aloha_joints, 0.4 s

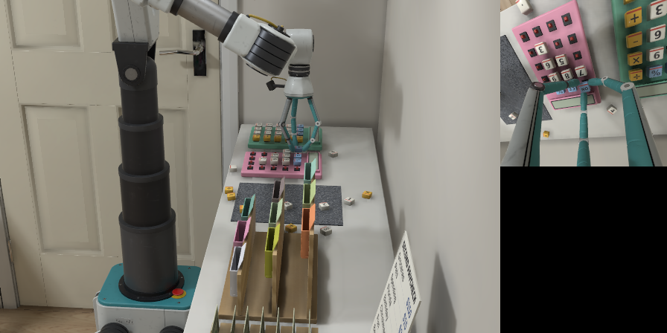R joints 63 9 -101 99 60 -88 51, 427 80 47, 0 -14 -99, 72 69 -9, 23, tips 0 -16 200, 15 9 199, -17 10 200. Torso joints 487. Base. Camera 465 -1842 853, -8 91 -41, 100 9 0
[1.092, 0.162, -1.767, 1.726, 1.056, -1.538, 0.884, 0.13, 0.000, -0.016, 0.200, 0.015, 0.009, 0.199, -0.017, 0.010, 0.200, 0.487, 0.000, 0.000, 0.000]

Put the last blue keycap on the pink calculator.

[1.081, 0.160, -1.774, 1.708, 1.049, -1.525, 0.900, 0.04, 0.000, -0.013, 0.199, 0.014, 0.008, 0.198, -0.013, 0.007, 0.199, 0.487, 0.000, 0.000, 0.000]
